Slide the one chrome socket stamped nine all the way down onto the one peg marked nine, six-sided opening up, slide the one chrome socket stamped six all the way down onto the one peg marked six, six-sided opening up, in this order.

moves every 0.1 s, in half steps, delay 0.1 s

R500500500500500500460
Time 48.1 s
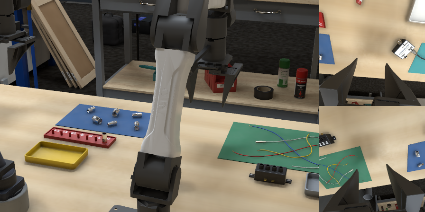C525 R529634534500600500407500537075 L391634589501600500407501537075

R484504501498506502460
R460508502496514504468
R430514505492522506500
R404516507490530508500
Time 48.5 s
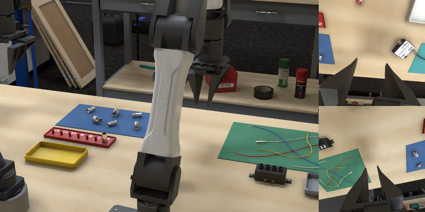C525 R524635534498600499409499542028 L391634589501600500407501537075

R390520507490536508500
R382524508488538511500
R380524508488540511500
R380526508488540511500
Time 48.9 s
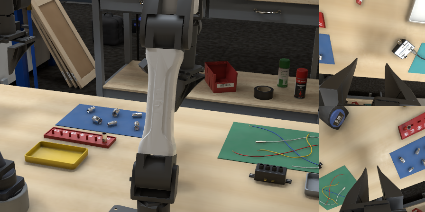C525 R504639536491599493421497561028 L391634589501600500407501537075

R380530508488538511500
R382534510488538511500
R388536509490536510500
R400536507490532508500
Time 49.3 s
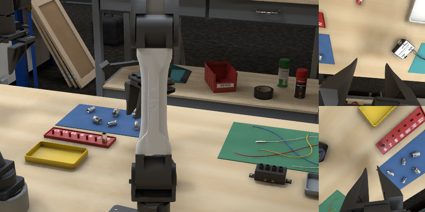C525 R482644538483598489439498579028 L391634589501600500407501537075

R422536504492526506500
R446534503494518506500
R468526502496510504500
hold
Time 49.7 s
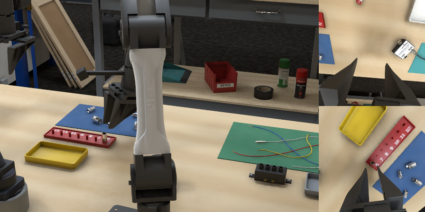C525 R469650538477597488452499587028 L391634589501600500407501537075

R494506500
hold
hold
R496512500498504500500
R494526498496506500500
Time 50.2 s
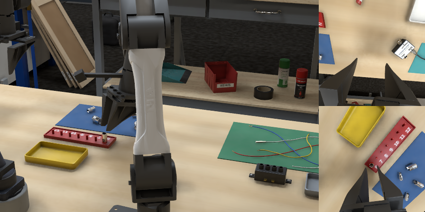C525 R468651538477596488452499588028 L391634589501600500407501537075

R494534496496506500500
R494536498496504500500
R496526498
R496514500
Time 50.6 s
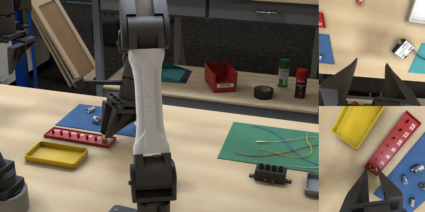C525 R467657538477596486455502589028 L391634589501600500407501537075

R498506500
hold
R498502500500502500472
hold
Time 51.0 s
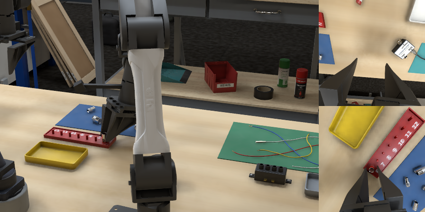C525 R467659538477596486455502589028 L391634589501600500407501537075

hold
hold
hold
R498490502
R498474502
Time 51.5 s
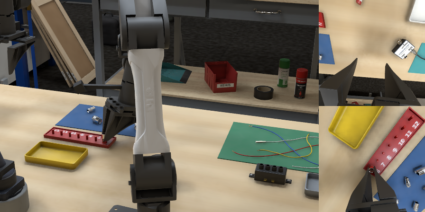C525 R467659538477596486455502589012 L391634589501600500407501537075

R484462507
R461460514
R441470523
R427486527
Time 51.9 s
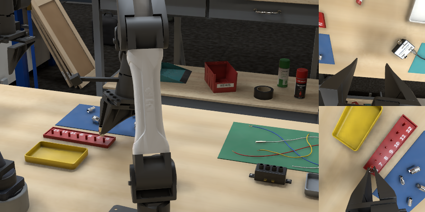C525 R464653539477596487455502589012 L391634589501600500407501537075

R433504523
R447518515
R464520508
hold
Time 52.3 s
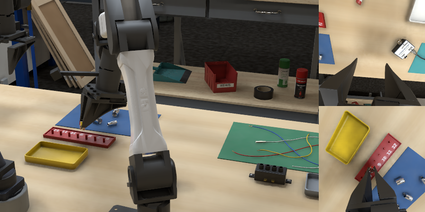C525 R451654544477596487455502589012 L391634589501600500407501537075

hold
hold
R494504502
R492506502
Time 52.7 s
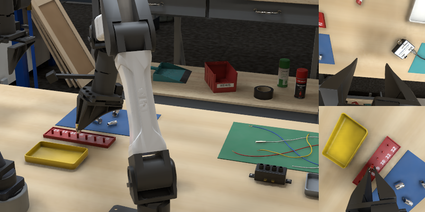C525 R450654544477596486455502589012 L391634589501600500407501537075

hold
R494502502
hold
hold
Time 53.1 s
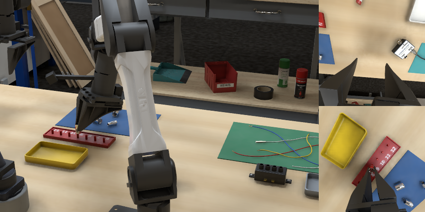C525 R450655544478596486455502589012 L391634589501600500407501537075

R496498500500500502500
R494498500
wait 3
R498502502
R498506502
R498512500500498502500
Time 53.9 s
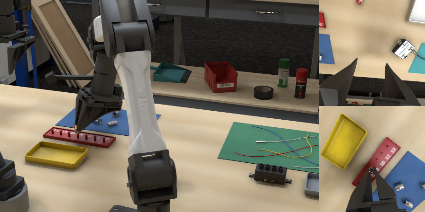C525 R449655544477596486455502589012 L391634589501600500407501537075

R498518500
R498518500500498500500
R498516500500498500500
R500512500
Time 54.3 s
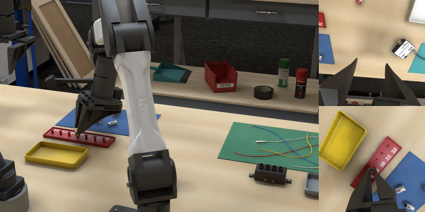C525 R449658544477596486454502589012 L391634589501600500407501537075

hold
hold
R500500500500500500500
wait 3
R500500500500500500516
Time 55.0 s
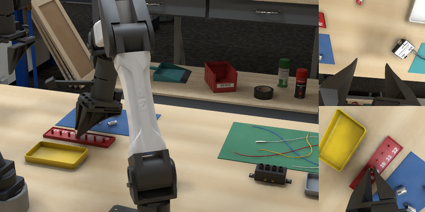C525 R449659544477596486454502589012 L391634589501600500407501537075

hold
hold
hold
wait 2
R506480506506498492496
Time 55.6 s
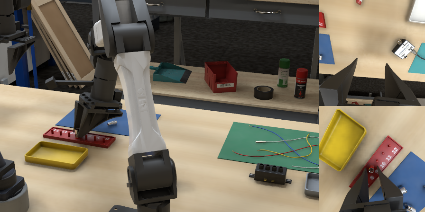C525 R449659544477596486454502589028 L391634589501600500407501537075

R513462513511498483500
R519456521517498475500
R525464525520498467500
R527476527522498463500
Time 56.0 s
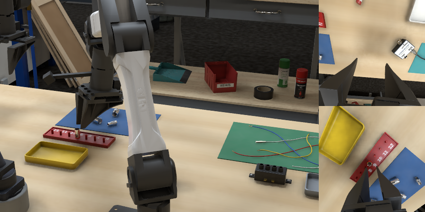C525 R452653547489599493453500588024 L391634589501600500407501537075

R527484529522498463500
R527488529522498463500
R529492529524498463500
R529496529524498463500
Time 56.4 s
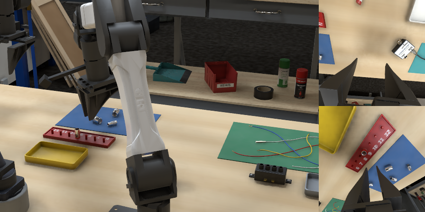C525 R457650552513599508451499587024 L391634589501600500407501537075

R527498529524498465500
R525500529524498463500
R525502529524498463500
R527508531524498463500
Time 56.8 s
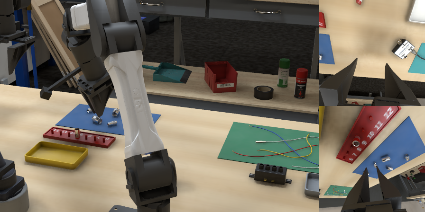C525 R462650557536590523449498586024 L391634589501600500407501537075

R527516531522498465500
R523524527519498469500
R517528521515498475500
R511522514509500486500
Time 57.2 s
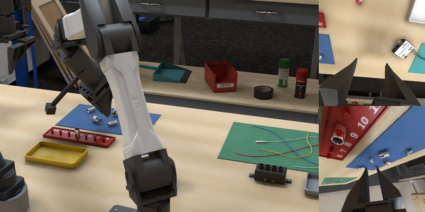C525 R467653563554577535447498585024 L391634589501600500407501537075

R504512506506500494500
R502504502
hold
hold
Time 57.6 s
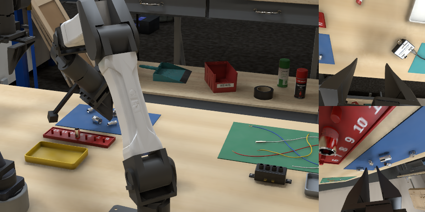C525 R468656563557573537447498585024 L391634589501600500407501537075

R504510502502502498500
R508520502500504498500
R508526502
R504526502
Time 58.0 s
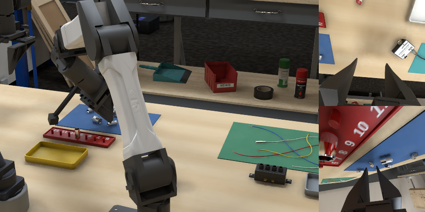C525 R468659563558573536448499585024 L391634589501600500407501537075

R504518502
hold
R502504500
hold
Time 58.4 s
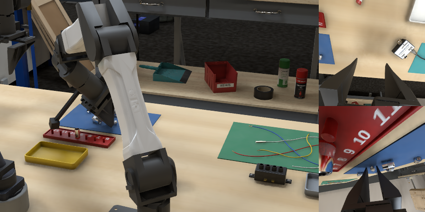C525 R469661564558573536448498585024 L391634589501600500407501537075

R502502502502502500476
hold
hold
R502502500500500498500
